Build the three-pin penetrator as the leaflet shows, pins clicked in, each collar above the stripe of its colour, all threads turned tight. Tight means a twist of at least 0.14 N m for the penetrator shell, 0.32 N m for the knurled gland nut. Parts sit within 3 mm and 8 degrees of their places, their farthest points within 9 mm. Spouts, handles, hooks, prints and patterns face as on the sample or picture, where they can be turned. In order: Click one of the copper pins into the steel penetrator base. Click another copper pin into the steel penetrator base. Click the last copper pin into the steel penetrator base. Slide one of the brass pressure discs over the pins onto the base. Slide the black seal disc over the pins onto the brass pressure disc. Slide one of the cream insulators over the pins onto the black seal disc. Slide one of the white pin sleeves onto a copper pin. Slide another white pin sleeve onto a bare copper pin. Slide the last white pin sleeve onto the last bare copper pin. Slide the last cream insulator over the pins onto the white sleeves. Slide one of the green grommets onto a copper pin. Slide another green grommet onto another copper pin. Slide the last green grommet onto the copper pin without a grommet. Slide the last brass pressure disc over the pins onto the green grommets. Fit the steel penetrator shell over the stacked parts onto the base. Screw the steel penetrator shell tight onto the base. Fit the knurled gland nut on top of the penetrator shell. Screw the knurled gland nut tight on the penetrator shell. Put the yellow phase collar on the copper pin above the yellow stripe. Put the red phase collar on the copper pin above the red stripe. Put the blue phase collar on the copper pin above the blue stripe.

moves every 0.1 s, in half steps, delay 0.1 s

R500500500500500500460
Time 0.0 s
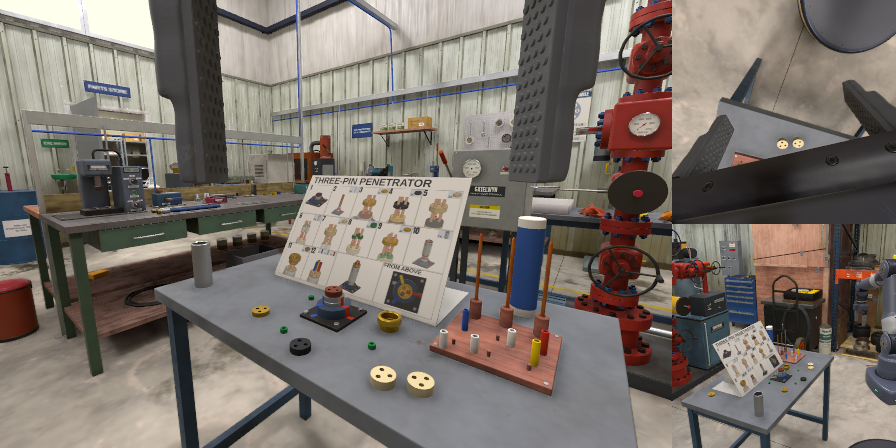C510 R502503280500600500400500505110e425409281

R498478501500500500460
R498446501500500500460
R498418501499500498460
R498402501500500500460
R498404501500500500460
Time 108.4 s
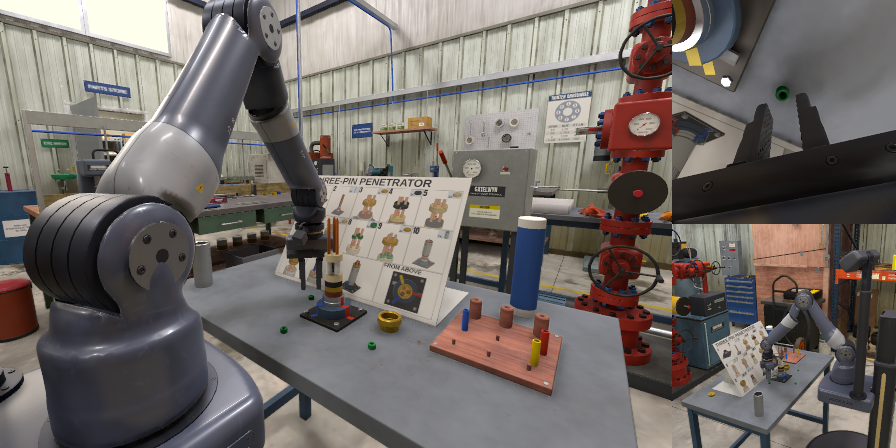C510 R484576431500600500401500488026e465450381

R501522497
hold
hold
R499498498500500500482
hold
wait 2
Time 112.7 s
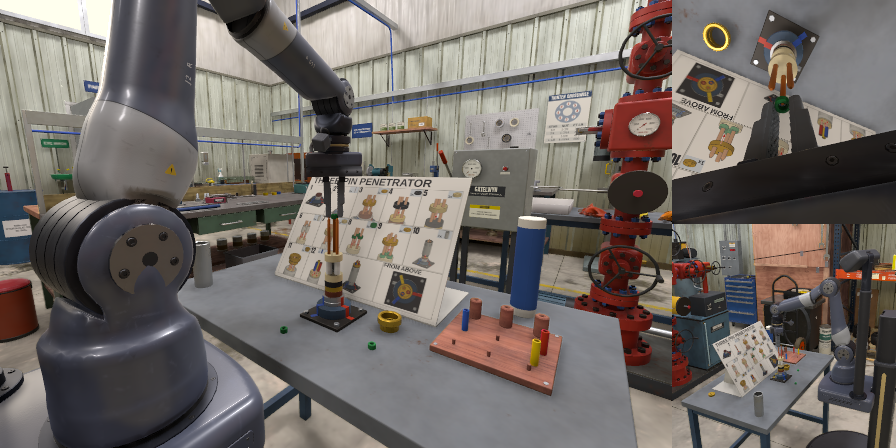C510 R498528413500600500400500496013e457433348

R497564499
R500564500
R500556500
R500548500
R499530498
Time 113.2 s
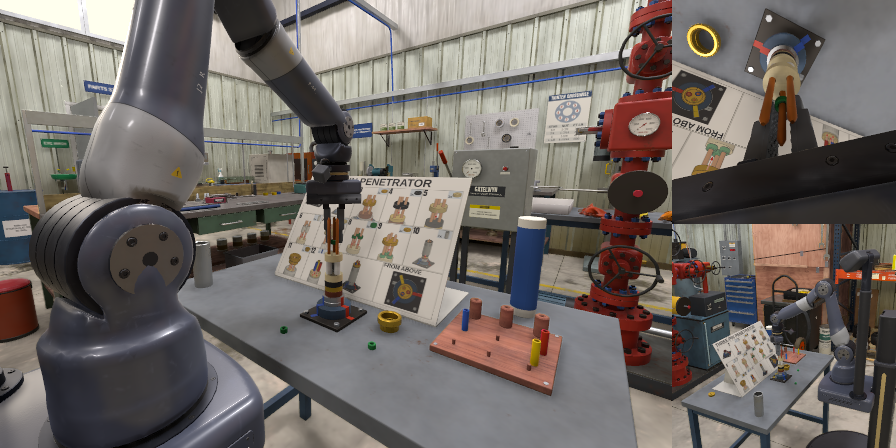C510 R498542413500600500400500496013e461435353

hold
hold
hold
R499510498
R499518498
hold
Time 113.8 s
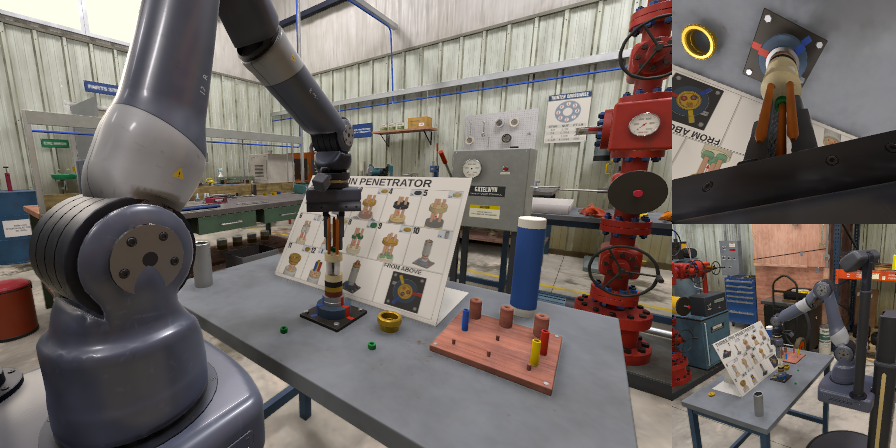C510 R498545413500600500400500496013e462436355

hold
R500506500
R500502500
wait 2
R500502500500500500510
R500502500500500500507
hold
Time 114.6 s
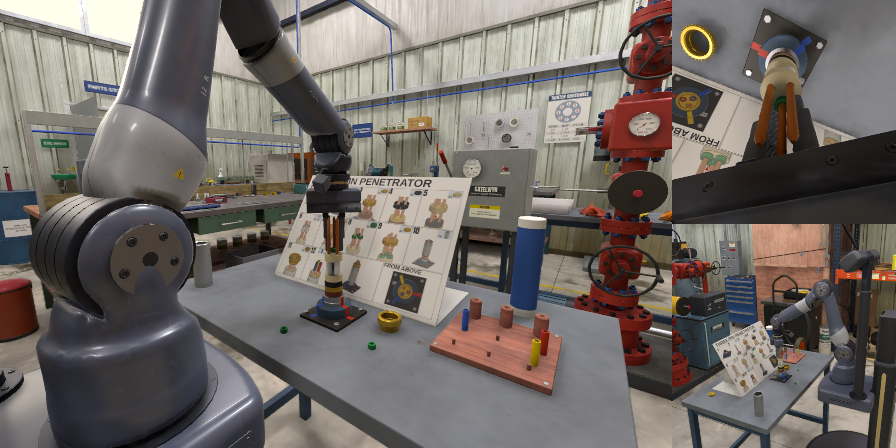C510 R498546413500600500400500497019e462436356

hold
R501492497
R501482497
R498466508500498500500
R495450528500494500500
R485446531500488500500
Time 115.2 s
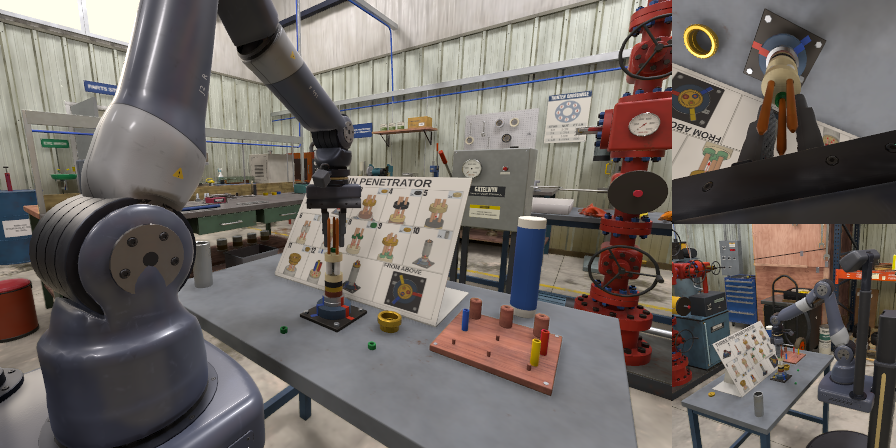C510 R498542414500600500400500496020e461436354

R471454518498480501500
R460474495498476501500
R455498473498474501500
R451522454500472500500
R452544444500472500500
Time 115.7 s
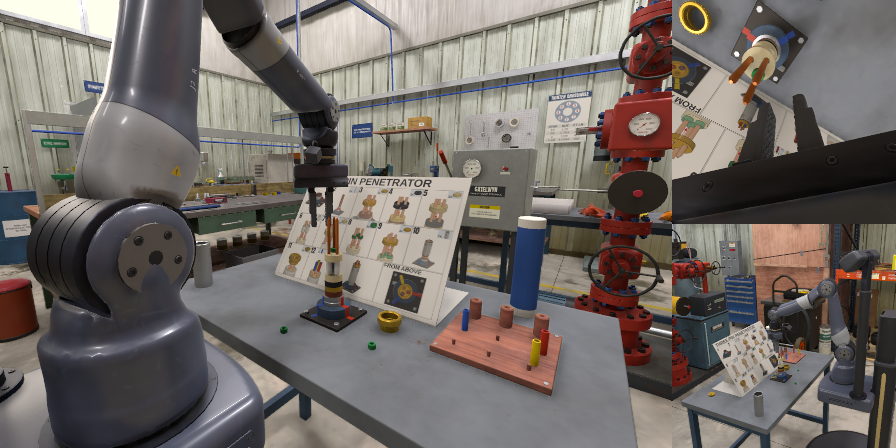C510 R490533416500600498403500478020e456434350

R457560439500472500500
R464570440500474500500
R469576444501476502506
R474582450501478502500
R480586456501480502500
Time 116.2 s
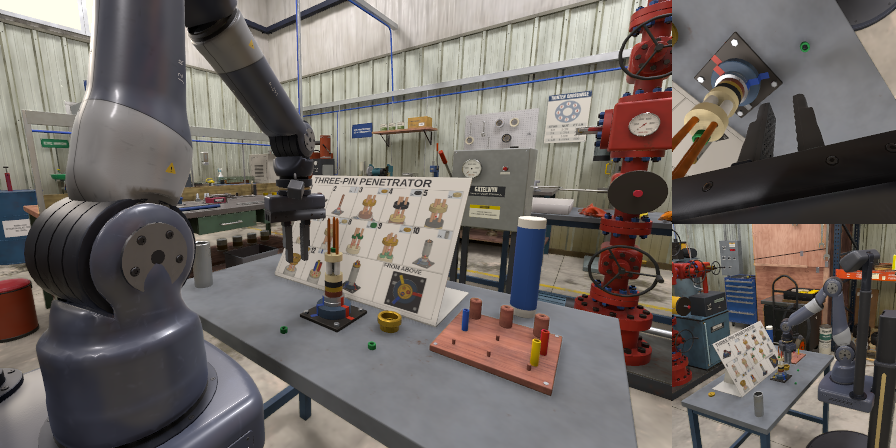C510 R479550401500600499411500454025e453432346

R484586463500482500500
R489574472502486499500
R493558479503490501500
R497538486501494502500
hold
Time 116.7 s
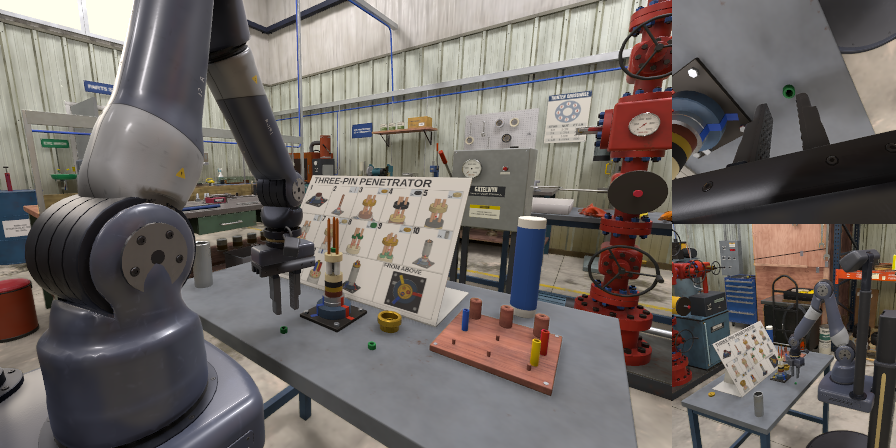C510 R474571391500600500419500441026e459436357

hold
hold
R500500500
R500504500
R500520496
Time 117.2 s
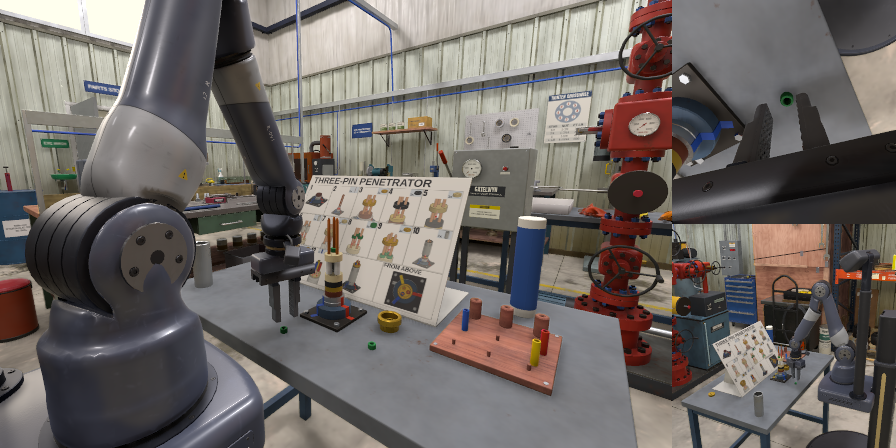C510 R474573391499600500420500440026e460437359

R499536494
R500534496
R500520500
R500508500
hold
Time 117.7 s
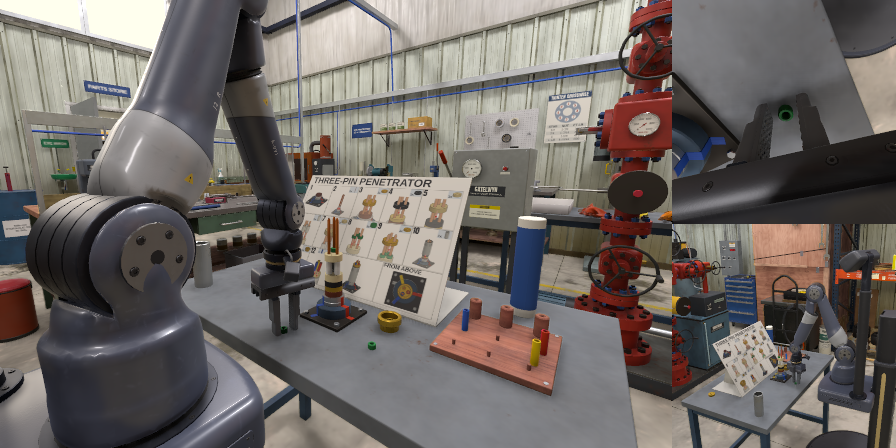C510 R474580390499600500420499440026e463441366

hold
R501500497500500500482
hold
hold
hold
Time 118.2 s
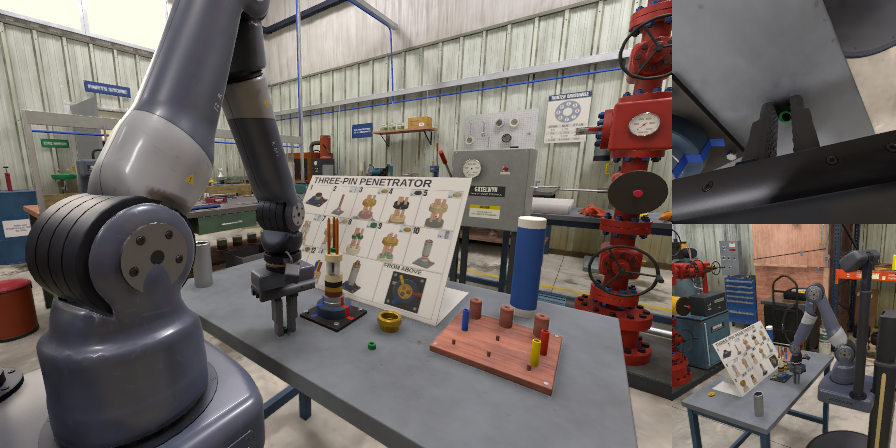C510 R474580390499600500420500440014e463441367

hold
hold
R500490500
R500478500
R504452500
R510428501
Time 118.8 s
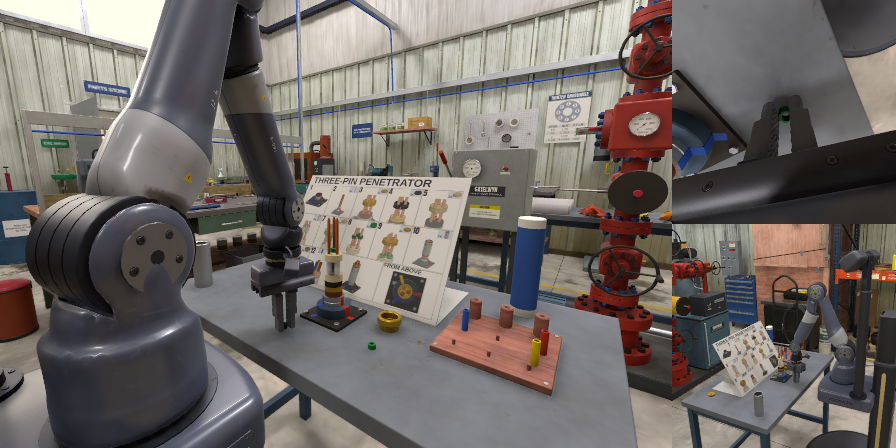C510 R474577390499600500420499440013e462440364

R515412503
R522404506499500498500
R528404509
R532404512
R536406514
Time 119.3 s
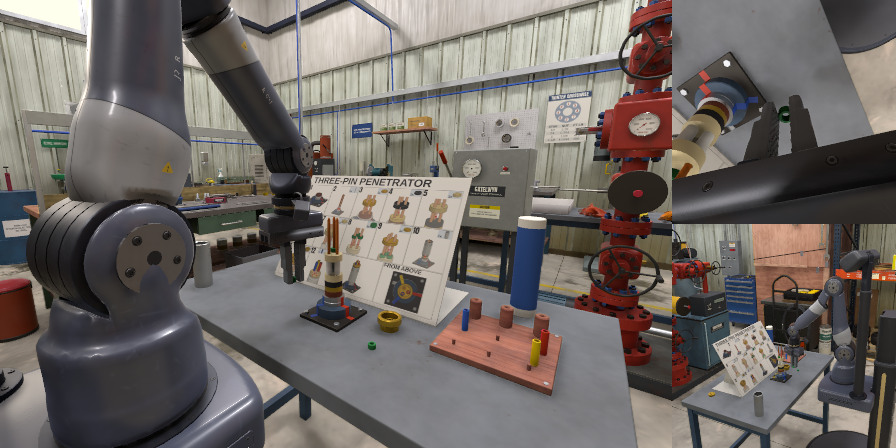C510 R480552392500600500420500440013e453432343

R539410517
R541412520
R544418526
R549428534
R550442540
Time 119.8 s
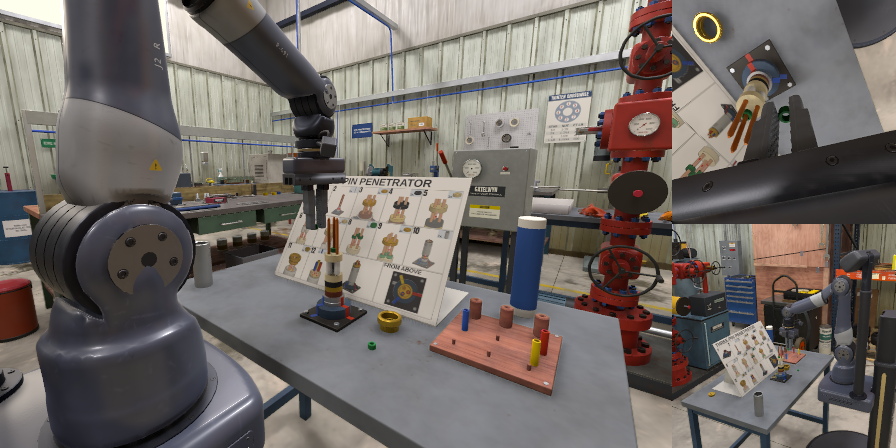C510 R491528398500600500420500440013e449430335

R540466539
R529490532
R515500519
hold
hold
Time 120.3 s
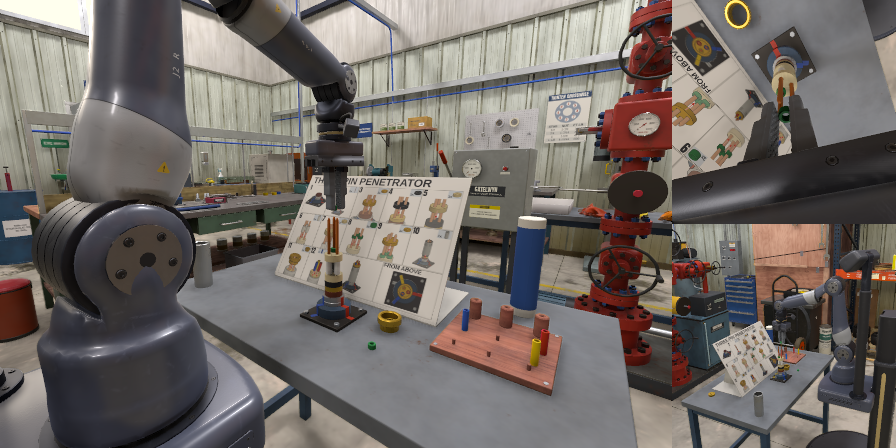C510 R499522407500600500420500440013e454432342

hold
R506512499
R512524498
R511526499
R503524498
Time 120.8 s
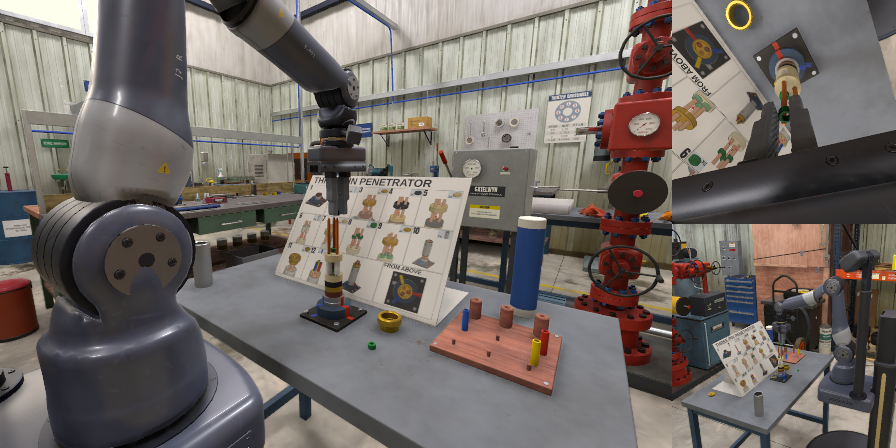C510 R500525406500600500420500440013e455432343

R500536500
R499552498
R499562498
R499564498
R500556500
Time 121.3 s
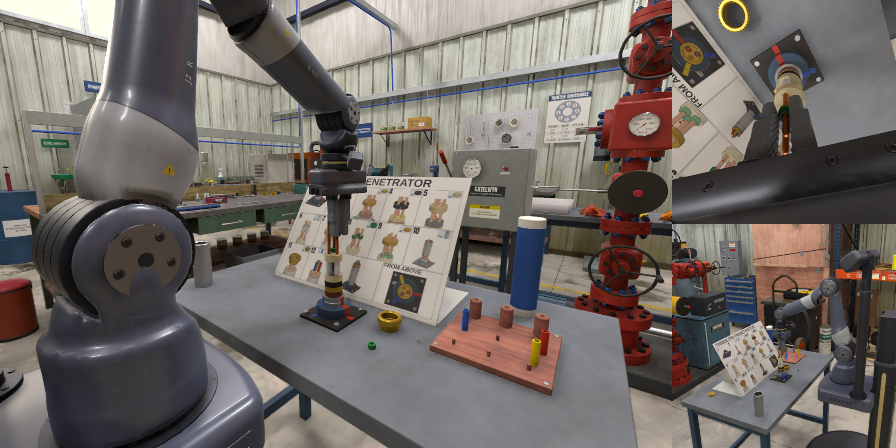C510 R501537406500600500420500440013e458433347

R499546498
R499526498
R499512498
hold
hold
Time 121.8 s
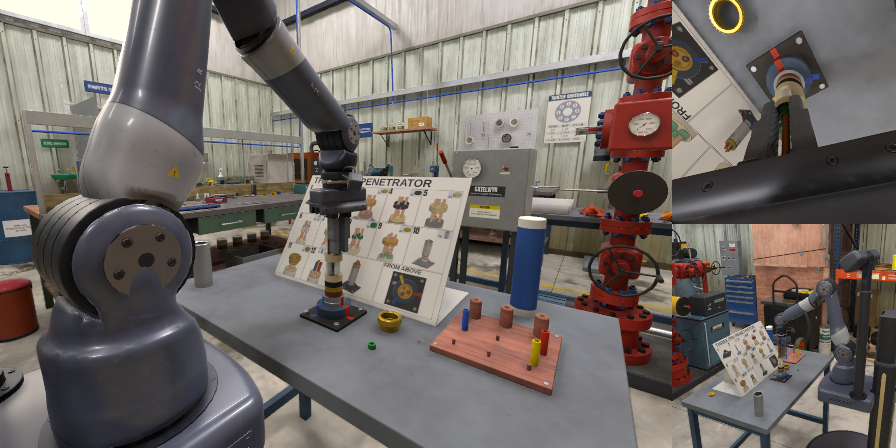C510 R501545406500600500420500440013e461435351

R500506500
R500512500
hold
R499508498
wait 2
R499506498
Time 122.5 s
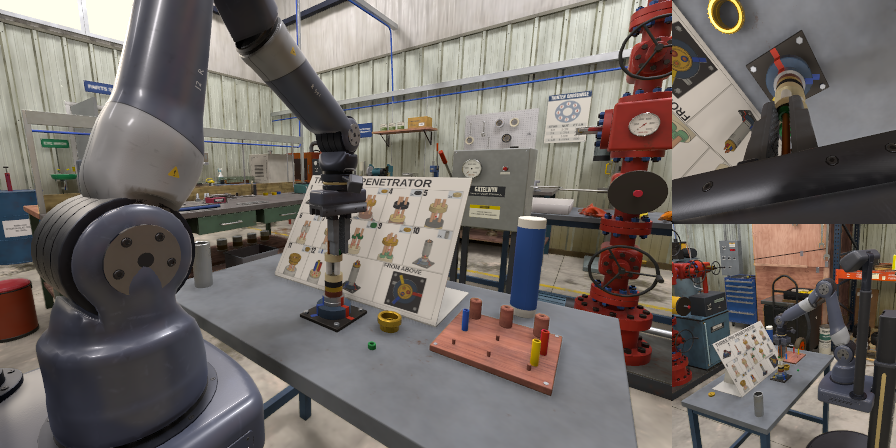C510 R501545406500600500420500440013e462435352

R499502498
hold
hold
R500502500500500500510
R500502500500500500507
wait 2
R499492498
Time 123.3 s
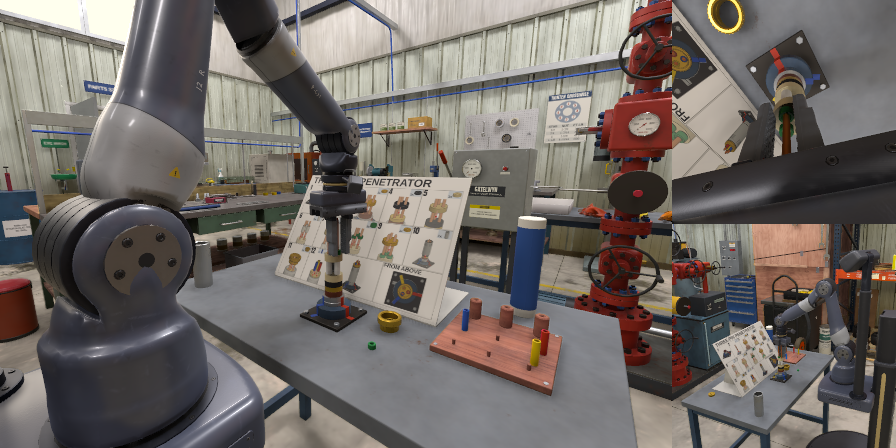C510 R501546407500600500420500440020e462435352

R499482498
R504474491500496500500
R513468479500492500500
R515480466501484502500
R512508456501476502500
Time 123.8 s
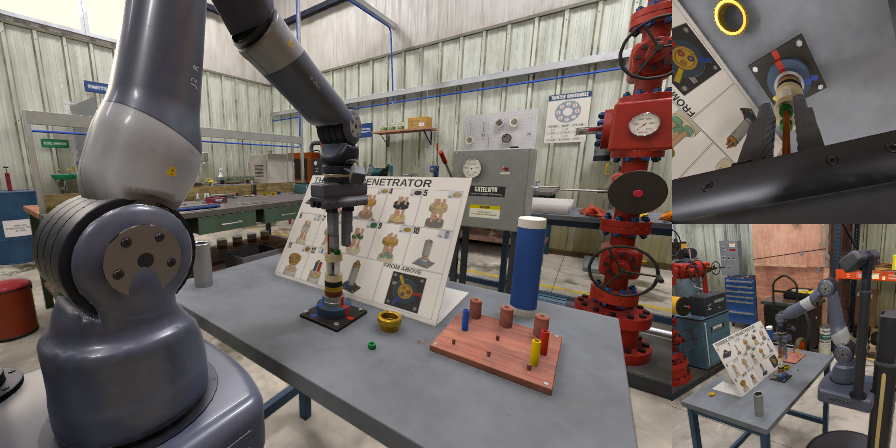C510 R502541405500600500422500438020e460434349

R514538448500470500500
R522558442500466500500
R527570441500468500506
R528578440499470498500
R527578446499472498500
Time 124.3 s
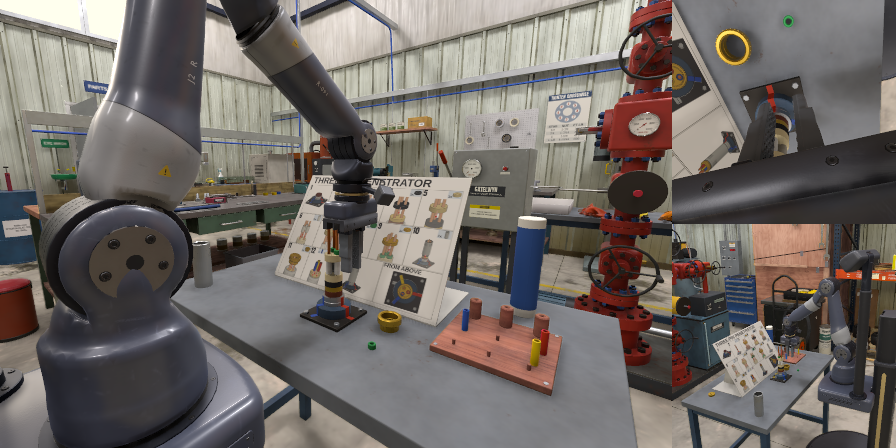C510 R507552391499600501442500419020e464434347

R527578450499474498500
R524570461499480498500
R515556473499488498500
R507536484500494500500
R503516494500496500500
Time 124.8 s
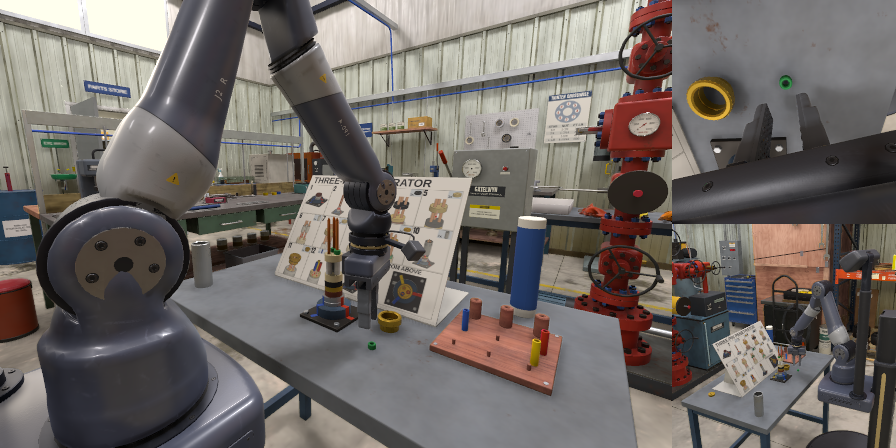C510 R513571379500600500460500409026e478440353

hold
hold
hold
R499518498
R498538497
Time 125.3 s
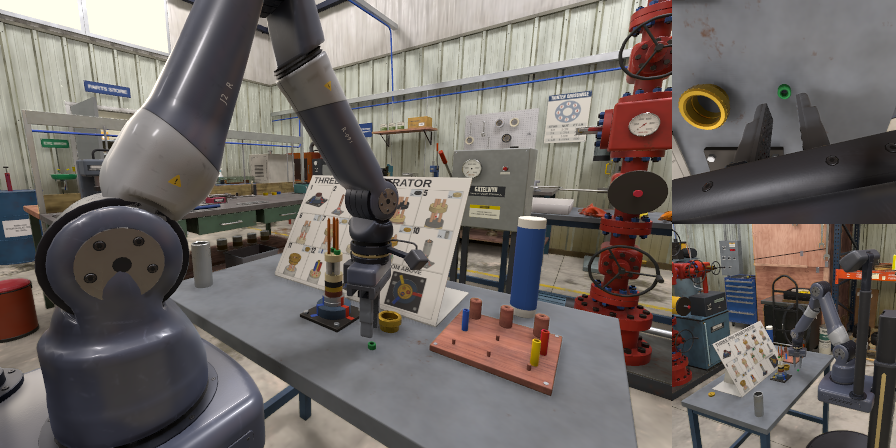C510 R514573378500600500461500408026e480441353

R500534496
R499520498
R499508498
hold
hold
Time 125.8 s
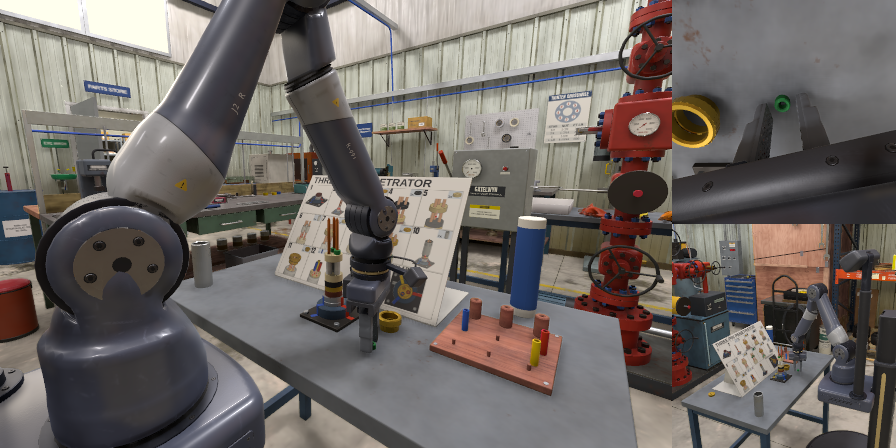C510 R514580378500600500461500408026e484445357

R500500500500500500482
hold
hold
hold
hold
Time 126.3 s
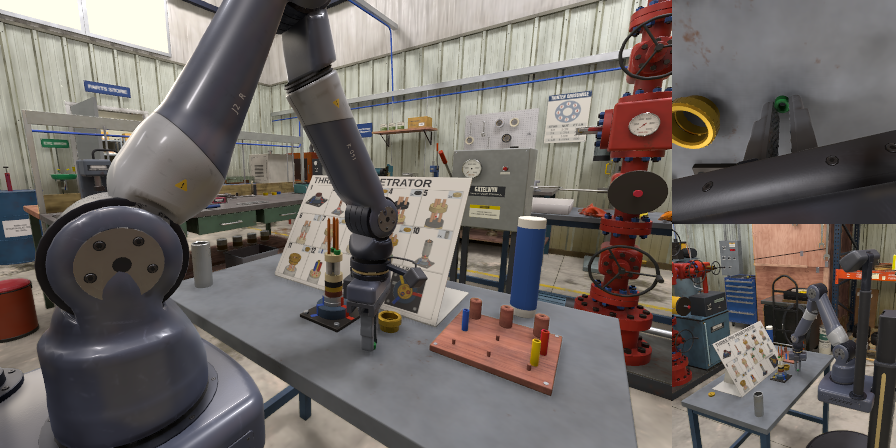C510 R514580378500600500461500408013e485445357

hold
R499490498
R497476499
R496448505500496500500
R490420510500490500500
R480402518500482500500
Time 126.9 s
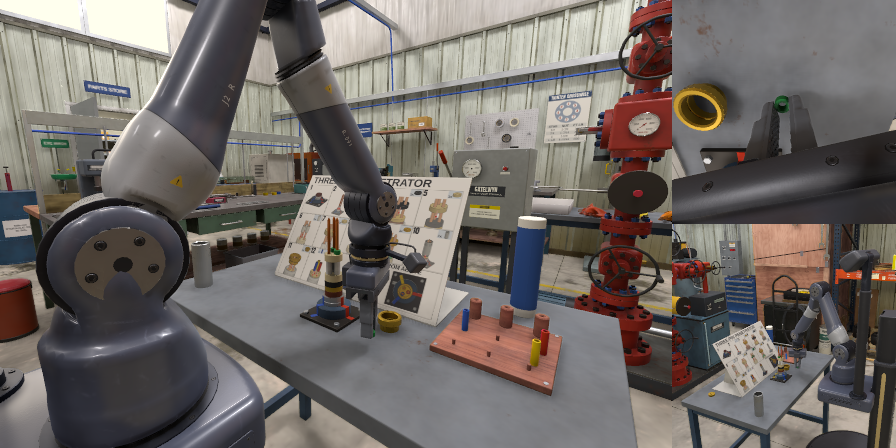C510 R513572379500600500463500407013e480442354

R475396525500474500500
R470396533500470500500
R468400537500466500500
R467406539500464500500
R465410543499462503500
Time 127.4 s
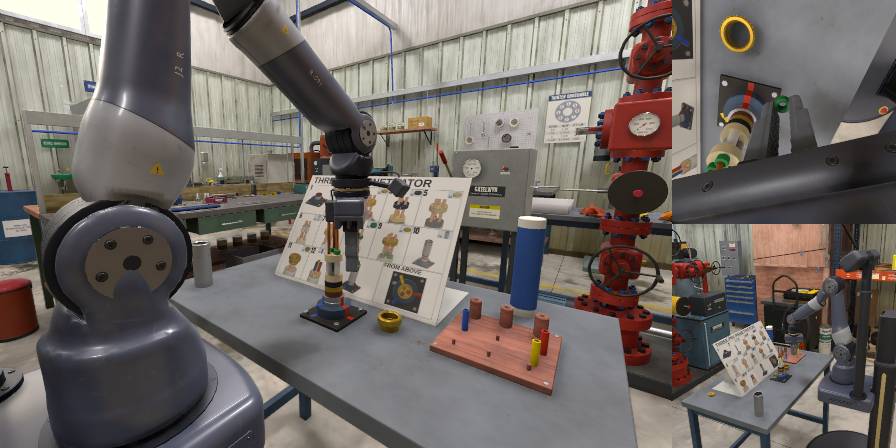C510 R505544387501600500489500401013e460433342

R466418545499462503500
R467428548500462500500
R467442551500462500500
R469456552501464502500
R476478543501472502500
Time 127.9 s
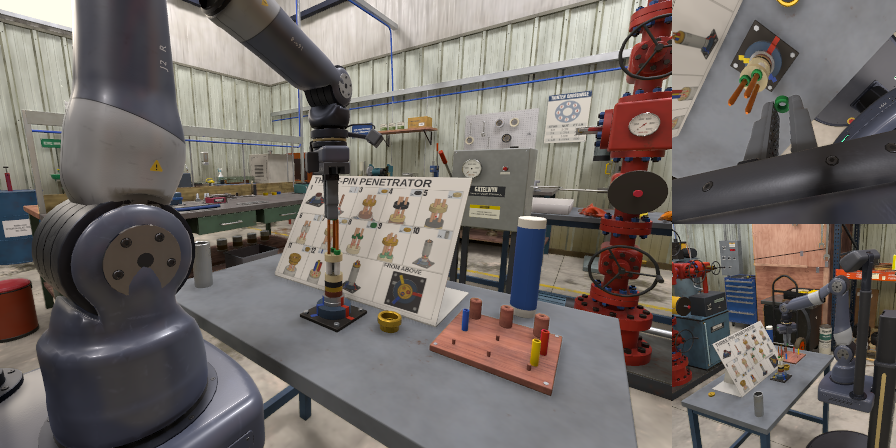C510 R497526399501600499522499402013e452431337

R483496535501480502500
R492504518500490500500
R498502505
hold
hold
R505508504
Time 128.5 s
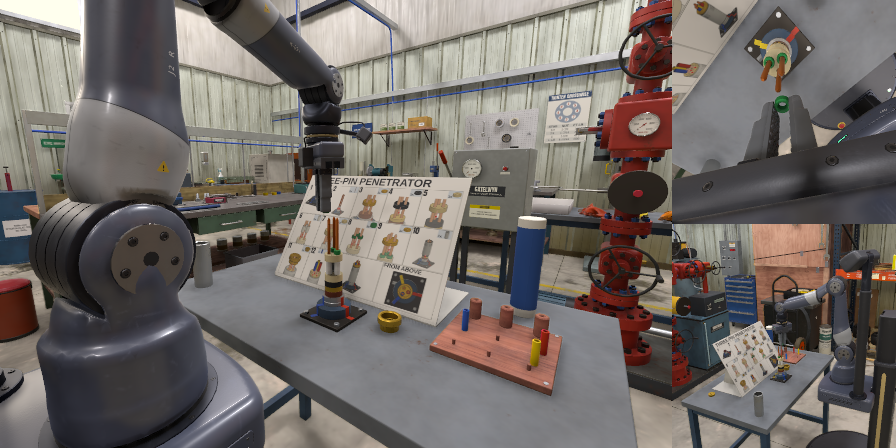C510 R493523407500600499537499407013e452431341

R509516508
R507520505
R503524501
R499536498
R499550498
